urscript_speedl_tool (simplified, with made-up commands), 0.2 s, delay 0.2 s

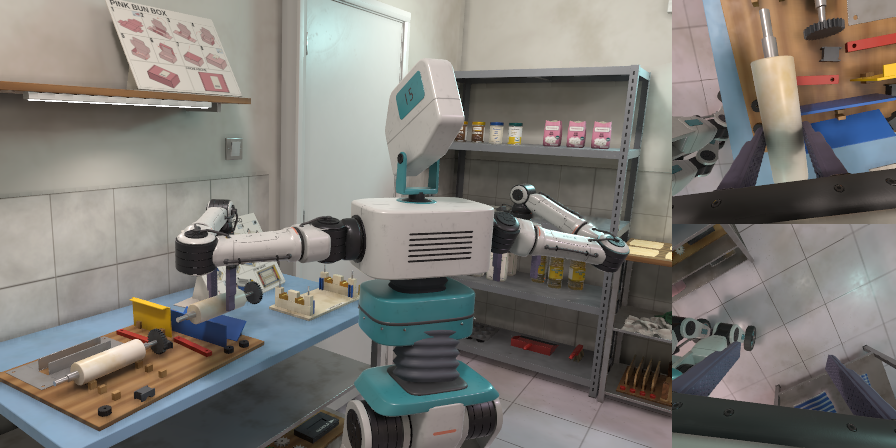R 578 463 1638, 0 100 0, 95 0 32, 128. L -299 504 1416, 0 100 0, -84 1 54, 53. Base. Camera 635, 1 19 98, 100 -3 0

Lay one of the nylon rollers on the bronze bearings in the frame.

right: speedl(in_tool([0.000, 0.000, 0.000, 0.00, 0.00, 0.00]), a=5)
right: rq_move(0)
left: speedl(in_tool([-0.248, 0.020, -0.014, 0.01, -0.01, 0.04]), a=5)
left: rq_move(168)
set_base([0.000, 0.000, 0.00])
